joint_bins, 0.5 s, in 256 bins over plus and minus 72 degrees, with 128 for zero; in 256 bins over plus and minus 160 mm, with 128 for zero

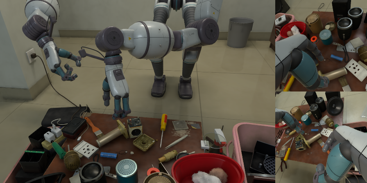R joints 48 70 -25 99 103 -50 21, 636 -387 237, -32 70 -64, 91 4 -41, 25, tips 24 27 133, 25 90 135, 8 54 93. L joints 79 -7 -50 74 -1 -97 97, 792 -198 170, -6 -27 -96, -67 -70 24, 52, tips 21 -22 153, 30 -94 155, 6 -94 154. Torso joints 144. Camera 1415 37 648, -83 -18 -53, -18 98 -4

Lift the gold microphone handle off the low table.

130 128 127 129 123 126 133 53 128 128 128 128 128 128 128 128 128 127 127 129 128 127 128 127 112 128 128 128 128 128 128 128 128 128 127
